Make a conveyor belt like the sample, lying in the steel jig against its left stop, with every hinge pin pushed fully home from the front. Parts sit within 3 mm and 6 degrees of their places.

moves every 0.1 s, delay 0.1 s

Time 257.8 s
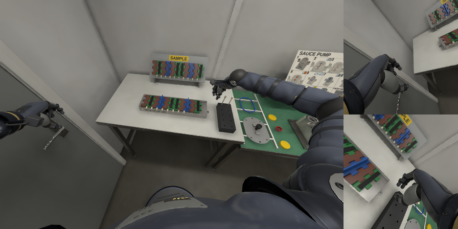C552 R570623389500600497496503600022t515528625i524565625m506566625r490540566l479539559e615560301 L385593318495597525519526405028t515483625i515423625m506456574r490460566l478461560e361548207 E489552

R543500514503514513500e509495489
R531504508502508507500e505499493
R518505503501504503500
R509504500
hold
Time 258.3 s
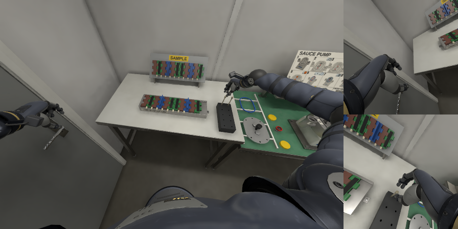C552 R587624394482598502515501599022t515528625i524565625m506566625r490540566l479539559e620559295 L385592318495597525520526405028t515483625i515423625m506456574r490460566l478461560e361548207 E489552

R501501500
hold
R500500500
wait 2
R500505500
R499511500501500499500
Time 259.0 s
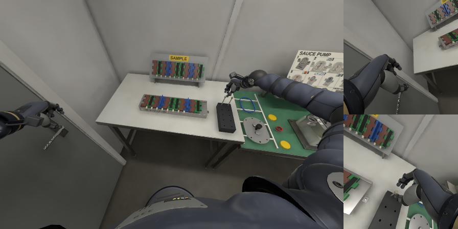C552 R587625394483598502515500599022t515528625i524565625m506566625r490540566l479539559e620559295 L385592318495597525520526405028t515483625i515423625m506456574r490460566l478461560e361548208 E489552

R499514500
R499512500
R500508500
R500504500t500505500i500496500m500496500
Ri500495500m500495500
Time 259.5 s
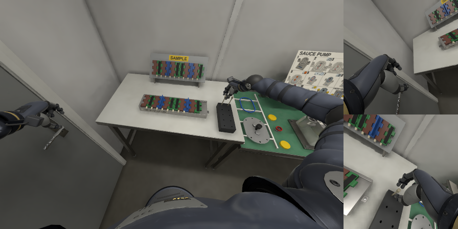C552 R587630394483599503515499599022t515528625i524565625m506566625r490540566l479539559e619561296 L385592318495597525519526405028t515483625i515423625m506456574r490460566l478461560e361548207 E489552

Rt500505500i500495500m500495500
Rt500505500i500495500m500495500
Rt500505500i500495500m500495500
Rt500505500i500495500m500495500
Rt500505500i500495500m500495500
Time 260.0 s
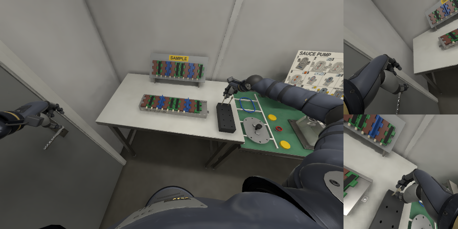C552 R587631394483599503515499599007t515536625i524557626m506558625r490540566l479539559e619561296 L385592318495597525519526405028t515483625i515423625m506456574r490460566l478461560e361548208 E489552

Rt500502499i500499499m500499499
Rt500506498i499498499m500498499r500500498l500501499
Rr500500497l501501498
R500499500t501507498i499496499m500497499l501500497
R500494499r500500497l500500497
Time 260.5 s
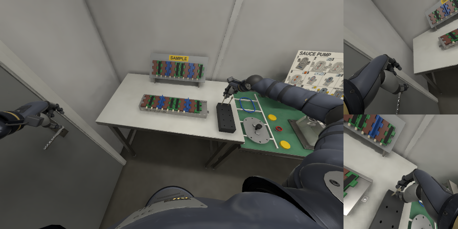C552 R587631394483599503515499599005t515537625i524556626m506557626r490540564l479539557e619561296 L385592318495597525520526405028t515483625i515423625m506456574r490460566l478461560e361548207 E489552

R500486499
R500476500
R499469500499499500500i499497499m500496498r499501498l500501499
R495471497499497498500
R487479495498494495500
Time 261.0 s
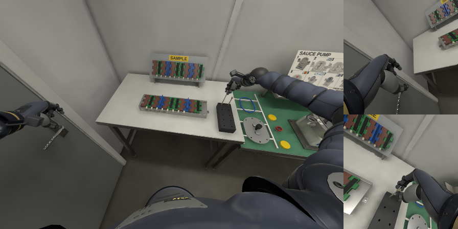C552 R586618394484599502513500599004t515537625i524556626m507557625r490541560l478540555e620558294 L385592318495597525520526405028t515483625i515423625m506456574r490460566l478461560e361548208 E489552

R476487492497488489500
R465492489497482484500
R457497484497478479500
R453501479498476477500e488497516
R453503475501475476500e488498515
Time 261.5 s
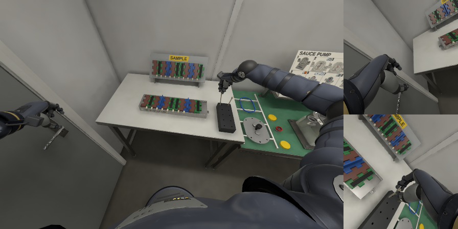C552 R571615387512599497485504599004t515537625i524556626m507557625r490541560l478540555e617557298 L385592318495597525520526405028t515483625i515423625m506456574r490460566l478461560e361548207 E489552

R455506471503474476500e488500514
R457510466505474477500e489504512
R460513463507474477500e491505510
R465517460510475478500e490509509
R468519459512475479500
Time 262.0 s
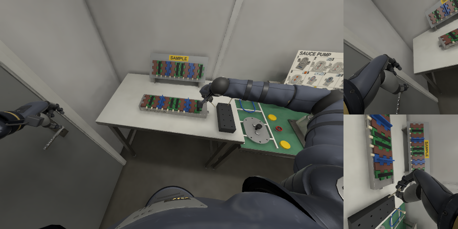C552 R550619371549584522444511582004t515537625i524556626m507557625r490541560l478540555e612558305 L385592318495597525519526405028t515483625i515423625m506456574r490460566l478461560e362548208 E489552

R472521458513475481500
R476523459515474482500
R481526461517474483500
R483528463519475485500e493527498
R485530467520475488500e492526497
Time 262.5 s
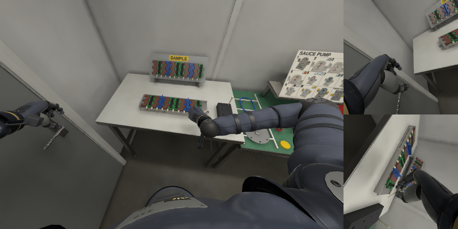C552 R537630350552553567416516552004t515537625i524556626m507557625r490541560l478540555e607568308 L385592318495597525519526405028t515483625i515423625m506456574r490460566l478461560e362548208 E489552

R486532472521474490500
R484535480522475492500
R482536488521477494500e490532491
R481530497515483496500e488527495
R483522504509490498500
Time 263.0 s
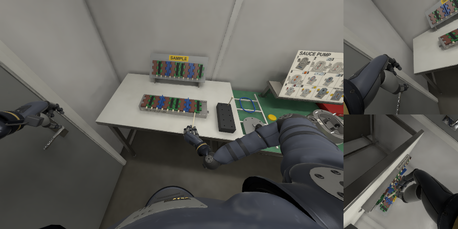C552 R527647340521514597403517518004t515537625i524556626m507557625r490541560l478540555e602583305 L385592318495597525519526405028t515483625i515423625m506456574r490460566l478461560e361548208 E489552

R487512506504495499500
R493505505
R497502503
hold
hold
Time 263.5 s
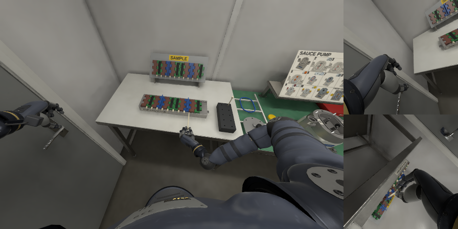C552 R522651342515509599402518513004t515537625i524556626m507557625r490541560l478540555e597589305 L385592318495597525520526405028t515483625i515423625m506456574r490460566l478461560e362548208 E489552

hold
hold
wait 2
R502500501498500501500
R504501502496500501500
R504501504
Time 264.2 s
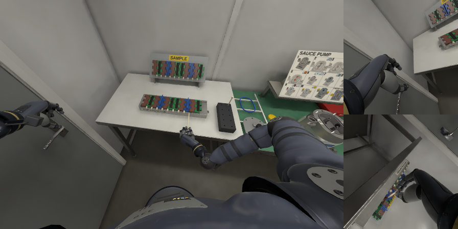C552 R522651342515511598402517513004t515537625i524556626m507557625r490541560l478540555e598588305 L385592318495597525520526405028t515483625i515423625m506456574r490460566l478461560e362548208 E489552

R503501505498500500500
R502501506
R502500506
R501500507
R501500508
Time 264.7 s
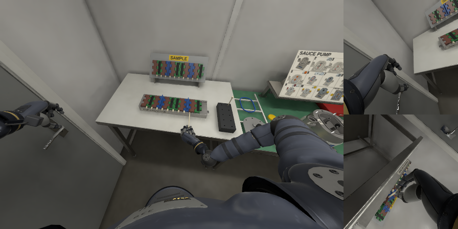C552 R524652346515514598402517512004t515537625i524556626m507557625r490541560l478540555e599586305 L385592318495597525520526405028t515483625i515423625m506456574r490460566l478461560e362548208 E489552

R501500505
hold
hold
R501500507t501508497
R503500515t501513496i499495498m499494497r500501499l501500499
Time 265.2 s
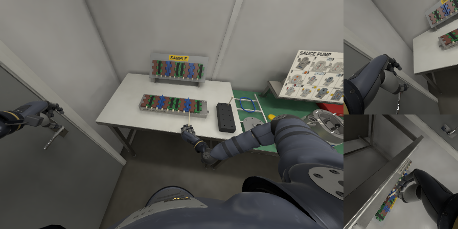C552 R524652348514513598402517512004t515537625i524556626m507557625r490541560l478540555e599586306 L385592318495597525520526405028t515483625i515423625m506456574r490460566l478461560e361548208 E489552

R504499526t502516495i499493498m499492497r500501498l501501498e499490506
R505499535r500501497e497489508
R506500539l500501498e497490508
R506500537i498493497m499492496r500501498e497492507
R505500529
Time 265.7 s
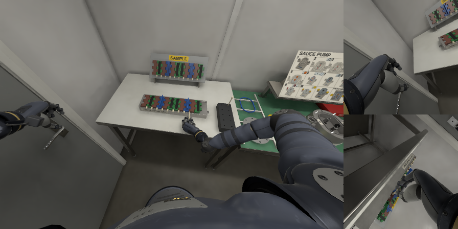C552 R526652364514513598402517512002t515538624i525555626m506557626r490542558l478541552e598582308 L385593318495597525520526405028t515483625i515423625m506456574r490460566l478461560e362548207 E489552

R503500520t501511496i498495498m500494497l500500499
R502500510t500503499i500499500m501498499l501500500
Rt500499500i500501500m501501500r500499501l500500501
Rt500498500i500502500m500502500l500500501
Rt500497500i500504500m500504500
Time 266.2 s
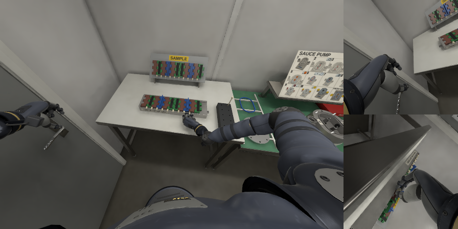C552 R527652371514513598402517512004t516537625i525556626m506558626r490542557l478542552e597581310 L385593318495597525520526405028t515483625i515423625m506456574r490460566l478461560e362548208 E489552

Rt500496500i500505500m500505500
Rt500492500i500510500m500509500r500499503l500500502
Ri499507500m500505500r500497503l501497503
Ri499504500r500499506l501499503
hold
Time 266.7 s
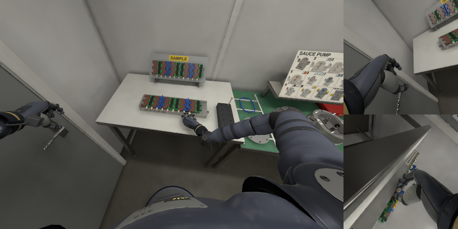C552 R527652371515513598402517512021t515529625i524566626m506566626r490540561l478540555e597581310 L385593318495597525520526405028t515483625i515423625m506456574r490460566l478461560e361548208 E489552

Rl500500502
R499500496r500500502
R499500492r500500502l500500502
R501498491l500500502
R503496492
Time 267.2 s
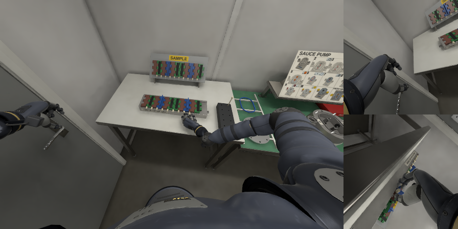C552 R527652369515514598402517512022t515528625i524566626m506566626r490540565l478540557e598581310 L385593318495597525520526405028t515483625i515423625m506456574r490460566l478461560e362548208 E489552

R506495495
R508494497l501500501
R507494500
R505496504
R503498508l500499500
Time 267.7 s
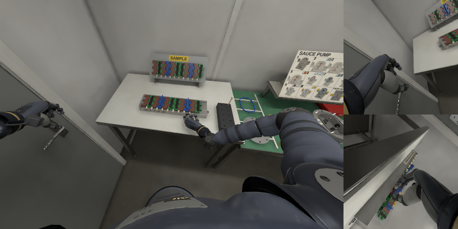C552 R530649367515514598402517512022t515528625i524566626m506566626r490540566l479540559e601579308 L385593318495597525519526405028t515483625i515423625m506456574r490460566l478461560e361548208 E489552

R502500509
R502500508
R502500506
R502499505500500500500
hold
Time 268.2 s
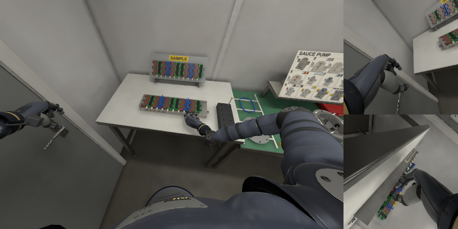C552 R531649371514514598402517511022t515528625i523565625m506566626r490540566l479539559e602578308 L385593318495597526520526405028t515483625i515423625m506456574r490460566l478461560e362548208 E489552

hold
hold
R501500501
R500499498500502500500e498498503
R499496495496506501500
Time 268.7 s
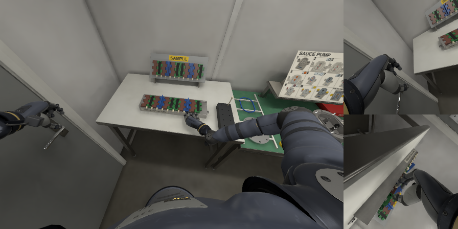C552 R531649370515514598402518512022t515528625i524565626m506566626r490540566l479539559e601578309 L385593318495597525519526405028t515483625i515423625m506456574r490460566l478461560e361548208 E489552

R500492493491510502500
R503488493486516504500
R506485495482521506500
R509484499480524508500
R513485503479525509500e500482507
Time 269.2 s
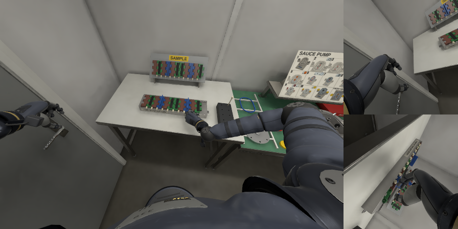C552 R534644367537537585407516534022t515528625i524566626m506566626r490540566l479539559e602574309 L385592318495597526520526405028t515483625i515423625m506456574r490460566l478461560e362548208 E489552

R516485506480525512500e502480505
R519484508481526514500
R522483510482526516500
R525483512484525517500
R529483514486525518500
